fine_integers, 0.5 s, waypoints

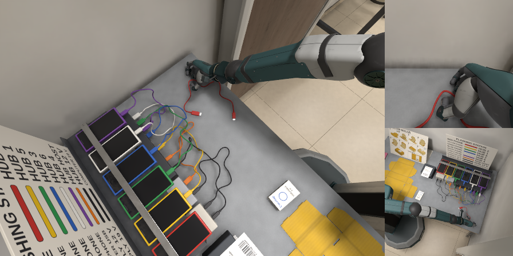R 784 262 -2, 23 57 -79, 93 -37 0, 25, tips 17 19 106, 16 74 108, 6 44 74. Base. Camera 415 501 719, 27 -16 -95, -64 -77 -5
78409,26179,-158,-22136,-14941,-7601,2483,1679,1900,10601,1636,7414,10753,572,4353,7395,0,0,0

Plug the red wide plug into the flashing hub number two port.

74731,26989,7320,-21920,-15151,-7592,2481,1669,1877,10597,1615,7429,10753,570,4354,7407,0,0,2
